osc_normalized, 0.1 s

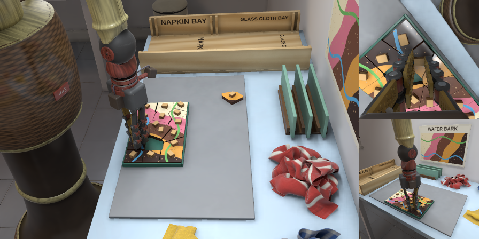R 448 -18 50, 0 0 -100, -96 26 0, 17. Camera 970 -654 768, -40 66 -64, 89 45 -9

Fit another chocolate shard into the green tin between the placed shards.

[0.000, -0.002, -0.005, 0.000, 0.000, 0.000, 0.78]
